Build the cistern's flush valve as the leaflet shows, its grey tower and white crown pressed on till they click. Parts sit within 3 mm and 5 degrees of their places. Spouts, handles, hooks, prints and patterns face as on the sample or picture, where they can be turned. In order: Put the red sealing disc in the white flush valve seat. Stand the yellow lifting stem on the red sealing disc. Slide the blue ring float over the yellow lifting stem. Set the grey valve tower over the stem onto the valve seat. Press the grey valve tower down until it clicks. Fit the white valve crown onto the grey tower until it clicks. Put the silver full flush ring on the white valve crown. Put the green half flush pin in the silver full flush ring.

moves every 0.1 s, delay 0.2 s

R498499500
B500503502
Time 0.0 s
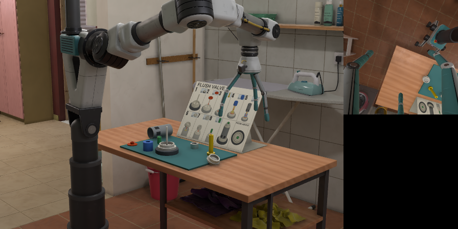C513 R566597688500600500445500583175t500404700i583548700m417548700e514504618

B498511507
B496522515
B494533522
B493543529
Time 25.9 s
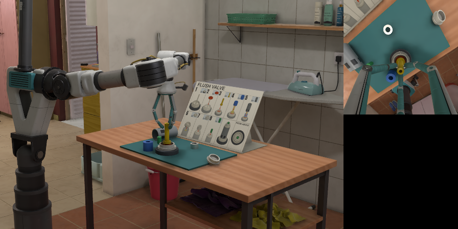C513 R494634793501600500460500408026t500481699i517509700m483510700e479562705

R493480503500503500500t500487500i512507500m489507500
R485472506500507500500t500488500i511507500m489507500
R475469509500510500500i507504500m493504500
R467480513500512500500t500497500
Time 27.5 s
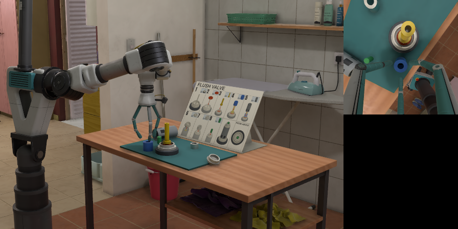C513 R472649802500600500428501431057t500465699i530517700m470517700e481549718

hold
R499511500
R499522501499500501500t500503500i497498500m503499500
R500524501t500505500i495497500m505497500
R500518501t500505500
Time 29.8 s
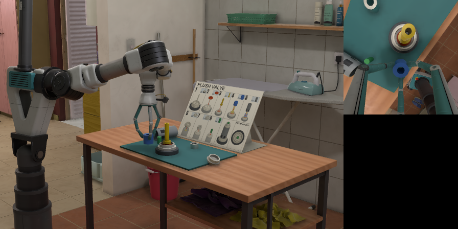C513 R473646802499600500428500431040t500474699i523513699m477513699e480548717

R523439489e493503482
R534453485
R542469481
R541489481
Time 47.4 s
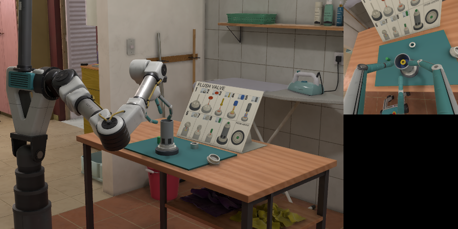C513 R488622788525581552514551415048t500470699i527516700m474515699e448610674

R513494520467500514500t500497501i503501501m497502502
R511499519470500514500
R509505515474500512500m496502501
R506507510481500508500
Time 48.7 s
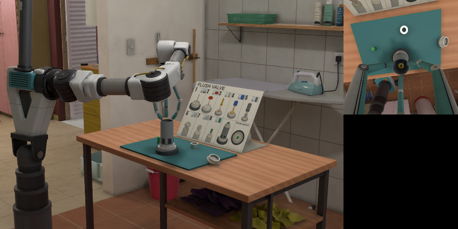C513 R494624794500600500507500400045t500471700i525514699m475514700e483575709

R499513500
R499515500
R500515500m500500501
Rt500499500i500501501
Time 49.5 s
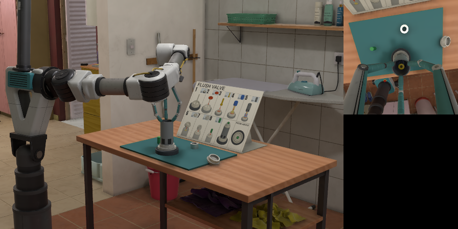C513 R493626794501600500507500400045t500472699i526515698m475515698e483576709

R500511499t500513497i482489496m518489497
R500502499m517489497
R501491498i483490496m517490497
R507486494t500508498i488493498m511493498
R515484488502501501500t500499500i498499500m502499500
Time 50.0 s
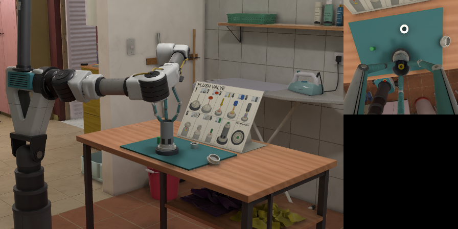C513 R494626794501600500507500400044t500474698i526514698m475515698e483576709

R526485479504501503500t500492501i507504501m496503500
R536493471506500505500t500486502i514508502m488507502
R545503466507500507500i508505501
R550512462508500508500t500498500
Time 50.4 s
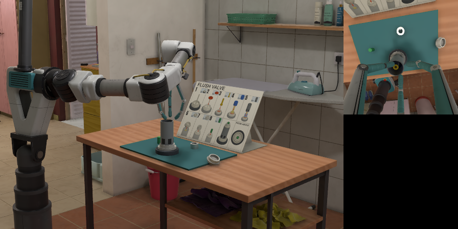C513 R499623790498600502507502400047t500469699i525514699m475515699e482577707

R552521460509500508500
R552527460509500508500
R551531461509500508500
R550534462509500508500
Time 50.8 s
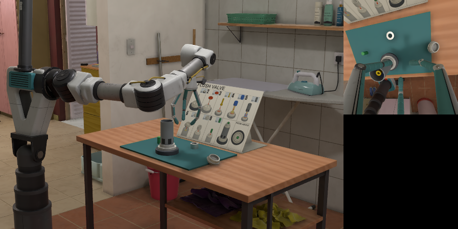C513 R514627779489599511506512401058t500465699i530517699m470518699e478582700

R549536462509500508500
R549537462509500508500
R547538464509500508500
R544539467509501507500
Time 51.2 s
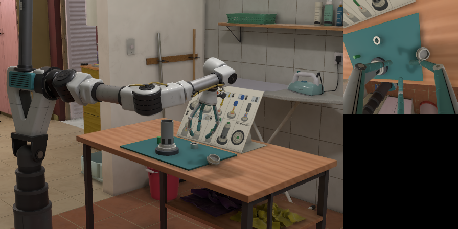C513 R530638768479595521505522403058t500465699i530517699m470518699e476585697

R534538473507501505500
R524533480505501502500
R514521488
R506510494
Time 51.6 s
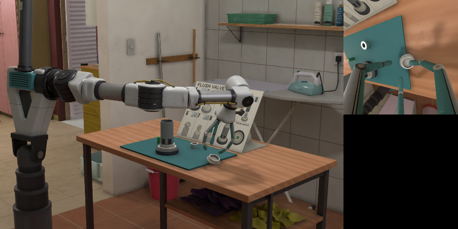C513 R543650758470591530502532405058t500465699i530517699m470518699e480583702

hold
R498500499
hold
hold
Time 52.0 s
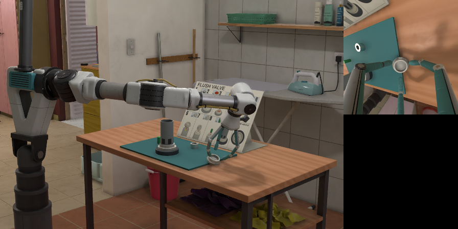C513 R546654756471590531502533406058t500465699i530517699m470518699e481582704

hold
hold
R496497500
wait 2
R496498500
hold
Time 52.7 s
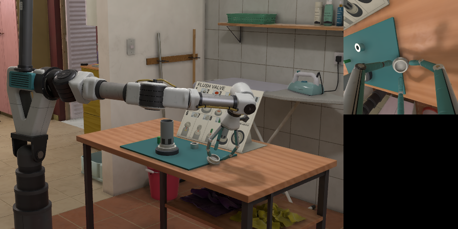C513 R546654756471590531502533406058t500465699i530517699m470518699e481583704

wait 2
R494507502
R491515504t500502500i498499500m502499500
R490517505t500505500i496498500m504498500
R492512504
R494506502t500505500i496498500m504498500
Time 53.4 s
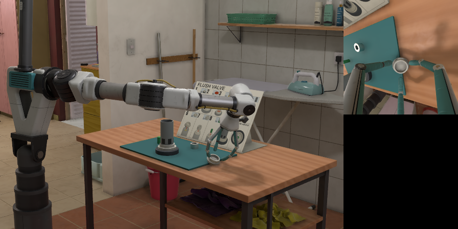C513 R545656757471590531502533406057t500465699i530517699m470517699e480583704

Rt500505500i496498500m504498500
Ri496498500m504498500
Rt500499500i501500500m503498500
Rt500504499i495497499m505497499
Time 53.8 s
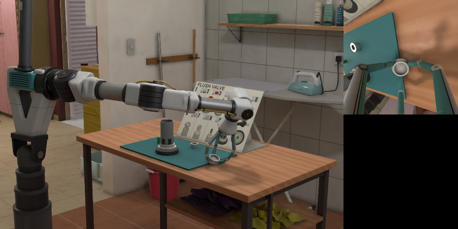C513 R543660758471590531502533406045t500471699i525515699m475515699e480584703

Rt500512497i486491496m514492496
Rt500520494i476487492m522487492
Rt500520494i475485491m524486491
Ri476486492m523486492
R497496500
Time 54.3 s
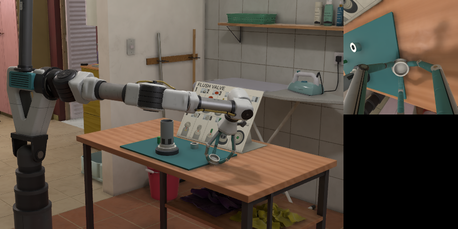C513 R543660758471590531502533406042t500474699i524514699m477514699e480584703

R497492500
R495483502i477486492
R490474505499500499500
R481464511497500497500
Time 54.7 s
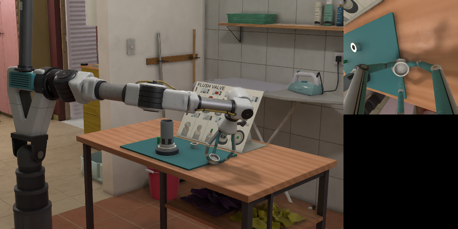C513 R543659758471590531502533406041t500474698i524514699m477514699e480584703

R472458518495500495500e491511488
R463454524493500494500
R456452529491500492500
R452452532491500491500
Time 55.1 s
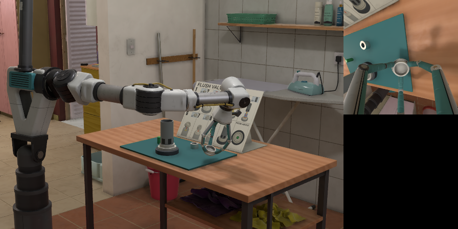C513 R538649762474592528503530405041t500474698i524514699m477514699e478585699

R450452533490500491500
R450452533491500491500
R449454534491500491500
R447458536491500491500
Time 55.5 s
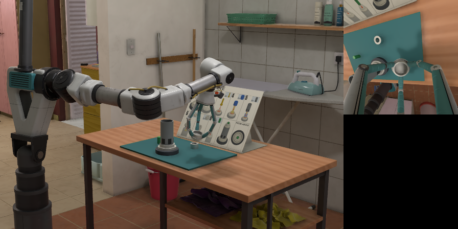C513 R524635771483597518505519402041t500474698i524514699m477514699e476589696

R445462537491500492500
R442472539491500492500
R442482539491500492500
R450495533493500494500
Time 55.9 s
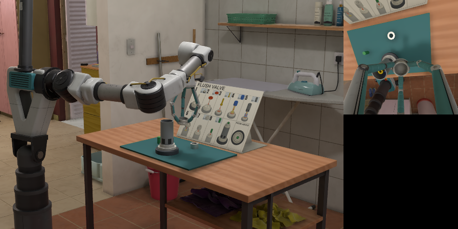C513 R509622782493599508507509401041t500474698i524514699m477514699e479583700

R460504525
R475507515498500499500
R487505507
hold
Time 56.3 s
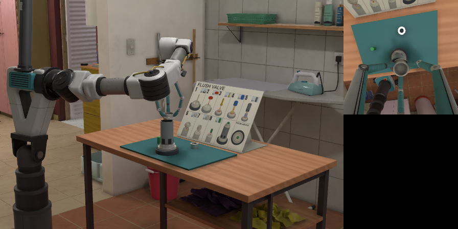C513 R495621792500600500507500400041t500474698i524514699m477514699e482574707

hold
hold
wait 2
R499499500
R500499500
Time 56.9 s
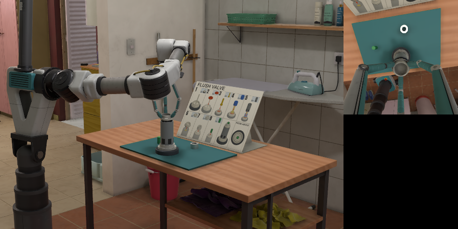C513 R493622793500600500507500400041t500474698i524514699m477514699e483573709

hold
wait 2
R499500500
R499503501
R499505501
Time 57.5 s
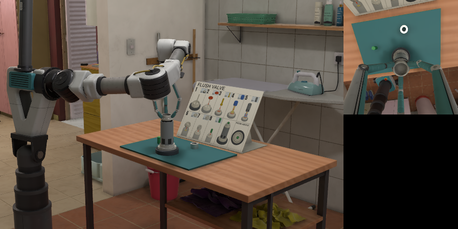C513 R493622793500600500507500400041t500474698i524514699m477514699e483573709

R499506500
R499508500
R499510499
R498513500
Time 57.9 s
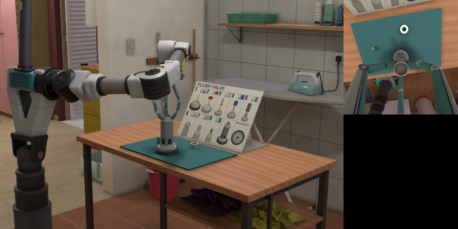C513 R494624794500600500507500400041t500474698i524514699m477514699e483573708

R498516500
R499516500
hold
hold
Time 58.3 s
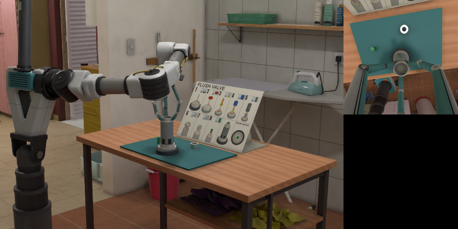C513 R493625794500600500507500400041t500474698i524514698m478514698e482574708

R499515499
hold
hold
R499507499
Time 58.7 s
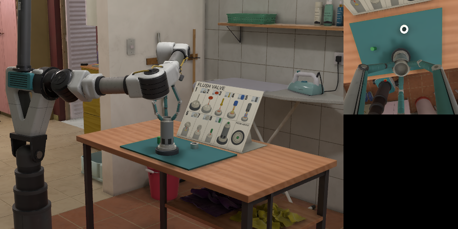C513 R493625794501600500507500400041t500475698i524514698m478514697e483573708

R499500499t500513497i482489496m517489496
R499498499t500505499i494496499m506497499
Rt500499500i501500500m500501500
Ri502501500m499501500
Rt500499500i502501500m499501500
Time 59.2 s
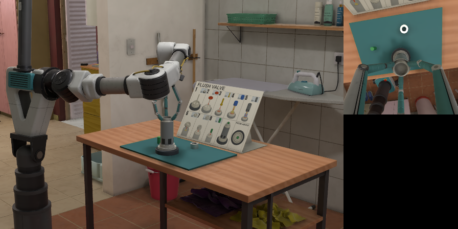C513 R494625794500600500507500400041t500474698i524514698m477514698e483574708

Rt500499500
R498497500i501501500
R501489502i499500500
R506479504t500498501i500500502m498500502
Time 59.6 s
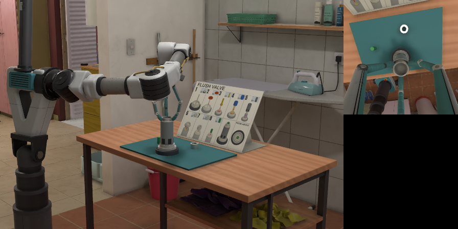C513 R494625794500600500507500400046t500471698i526515698m475515698e482574708

R518472510t500502500i498498500m502498500
R529471516t500506499i493496499m509494498
R539482522t500499500i501500500m499500500e507478525
R545498525500500499500t500496501e508482529
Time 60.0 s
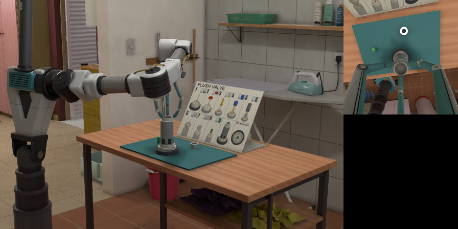C513 R496620795500600500507500400047t500470699i526515699m474515699e483571710

R544520524e508492526
R540539522
R534553518
R529559516
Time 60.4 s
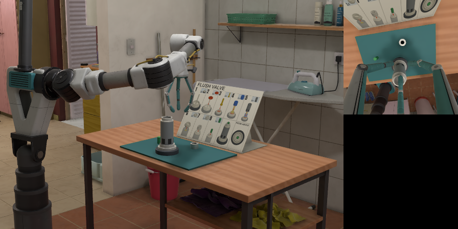C513 R509618802499600500507500400048t500470699i526515699m474515699e485564718

R525562514
R522562512e505502519
R517555509e504500517
R512545505e503499514
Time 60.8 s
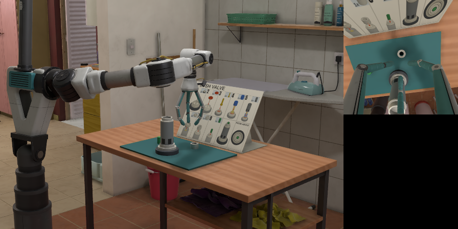C513 R520636808499600499507500400049t500469699i527515699m473515699e487565725

R506528503e502500509
Re501501504
hold
hold
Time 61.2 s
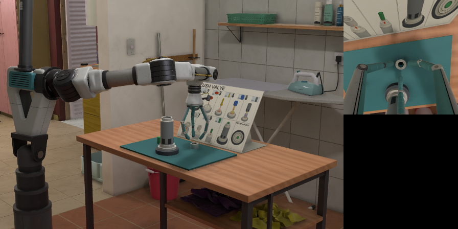C513 R525652810500600500507500400049t500469699i527515699m473515699e488565729

R498499499
hold
hold
hold
R498507500
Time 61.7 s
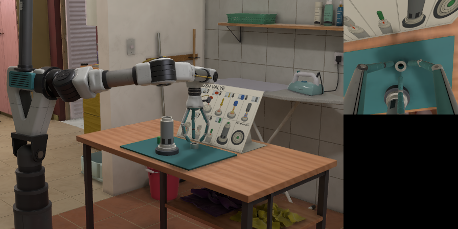C513 R525653810500600500507500400049t500469699i527515699m473515699e489565729

R498515499t500503500i498500500m502499500e501499506
R498517499t500505500i496498500m504498500
R499513499
Rt500505500i497498500m504498500
Rt500505500i497498500m504498500
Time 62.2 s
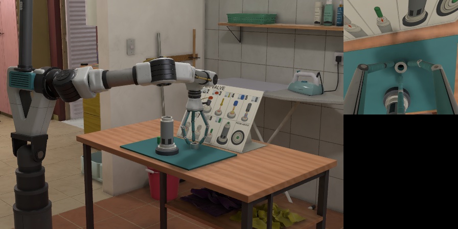C513 R525657810500600500507500400044t500472699i525515699m475514699e489564730

Rt500505500i497498500
Rt500501500i497498500m504498500
R498499500t500501500i499500500m501499500
Rt500505498i494497498m506496498
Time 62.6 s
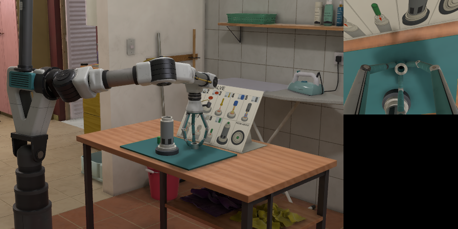C513 R525659810500600500507500400035t500478700i521512699m479512699e489564730

Rt500510497i489494497m511493497
Rt500512497i487492496m514492496
hold
R499496499t500510497
R498492499
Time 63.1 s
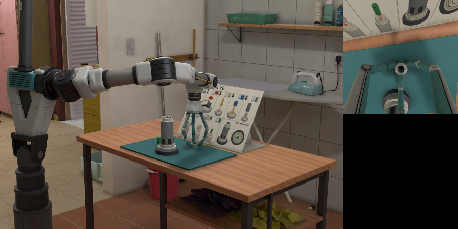C513 R525659810500600500507500400032t500479699i520512699m480512699e489564731

R497483499
R495473498
R491461496501500499500
R486451493501500498500
